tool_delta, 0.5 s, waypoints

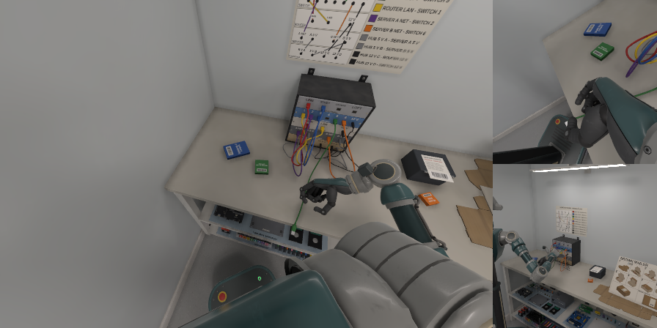R 197 532 204, -52 59 -61, -57 29 77, 14, tips 17 26 106, 18 67 108, 6 43 74, -10 40 66, -21 39 59. Base. Camera 632, 0 82 58, 100 0 0

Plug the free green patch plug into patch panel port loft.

R500507527509473468499t500500500i500500500m500501500r500500500l500500500 B500500500
